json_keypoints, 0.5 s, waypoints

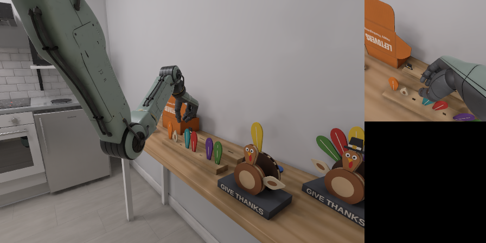R 659 216 167, 5 27 -96, 98 -19 0, 15, tips 20 39 149, 31 73 150, 8 73 149, -13 48 80. Base. Camera -39 -408 429, 71 64 -28, 67 -74 0
{"arm": {"points": [652.5, 182.7, 282.1, 641.7, 219.0, 166.8, 676.3, 212.2, 166.8], "thumb": [19.6, 38.9, 148.9], "index": [30.8, 73.4, 149.6], "middle": [8.2, 73.4, 149.4], "ring": [-13.3, 48.4, 79.9]}, "base": [0.0, 0.0, 0.000]}

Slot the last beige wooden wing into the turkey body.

{"arm": {"points": [656.6, 211.3, 208.9, 649.6, 265.1, 100.4, 684.3, 258.2, 100.5], "middle": [8.2, 72.6, 149.3], "ring": [-13.3, 48.3, 79.3]}}
